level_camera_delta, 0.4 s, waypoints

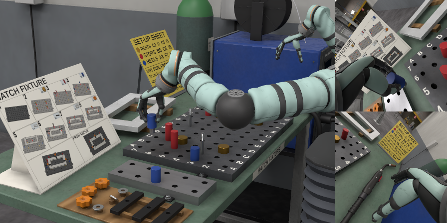R 486 434 1976, 0 100 0, -82 0 57, 81, tips 13 -10 103, 18 89 104, 3 90 105. L -46 496 1425, 1 100 0, 91 -1 -42, 21, tips 13 -23 104, 18 -57 105, 3 -55 105. Base. Camera 623, 0 32 95, 100 0 0

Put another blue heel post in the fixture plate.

R500501501t500500500 L539499642501532500485t502484495i498513496m500505498 B500500500
